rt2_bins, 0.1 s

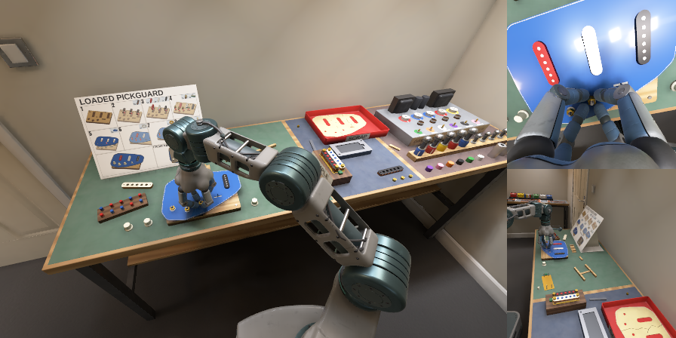R 476 312 44, 0 0 -100, -73 -68 0, 19, tips 0 -19 158, 19 0 157, 0 19 157, -19 0 157. Base. Head -3 44. Camera 22 159 618, 72 -3 -69, -5 -100 0

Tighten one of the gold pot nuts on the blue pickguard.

0 128 128 128 128 128 128 239 128 129 128 127 128 128 128 127 128 129 128 128 128 128 128 128 128
